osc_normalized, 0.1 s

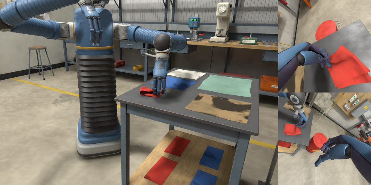R 771 -32 1062, -5 -1 -100, 96 26 -5, 42, tips 15 13 144, 23 70 142, 6 70 142, -11 71 138. L 900 246 826, -22 9 -97, -91 34 24, 0, tips 15 -35 144, 24 -50 143, 6 -50 143, -11 -46 138. Camera 1753 -79 1141, -91 25 -34, 26 97 2

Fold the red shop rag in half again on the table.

[0.000, -0.001, 0.000, 0.000, 0.000, 0.000, 0.28, 0.000, 0.000, 0.000, 0.000, 0.000, 0.000, 0.000, 0.000, 0.000, 0.000, 0.000, 0.000, 0.009, -0.015, 0.005, 0.015, 0.033, -0.014, 1.00, 0.000, 0.000, 0.000, -0.004, -0.009, 0.001, 0.000, 0.000, 0.000, 0.000, 0.000, 0.000]
